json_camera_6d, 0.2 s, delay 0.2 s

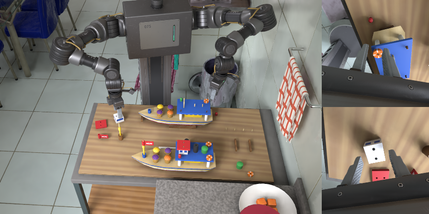R -225 27 1773, 1 72 70, 41 63 -66, 55. L 272 -61 1723, -11 70 71, -50 58 -65, 29. Base. Camera 1328, -1 -72 -70
{"right": {"position": [-0.225, 0.027, 1.773], "rotation": [0.912, -0.293, 0.286, 0.410, 0.632, -0.658], "gripper": 0.055}, "left": {"position": [0.272, -0.061, 1.723], "rotation": [0.859, 0.427, -0.283, -0.500, 0.577, -0.646], "gripper": 0.029}, "base": [0.000, 0.000, 0.000]}

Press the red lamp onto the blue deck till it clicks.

{"right": {"position": [-0.225, 0.027, 1.773], "rotation": [0.912, -0.293, 0.286, 0.410, 0.633, -0.657], "gripper": 0.055}, "left": {"position": [0.297, -0.005, 1.786], "rotation": [0.903, 0.403, -0.147, -0.393, 0.640, -0.660], "gripper": 0.029}, "base": [0.000, 0.000, 0.000]}
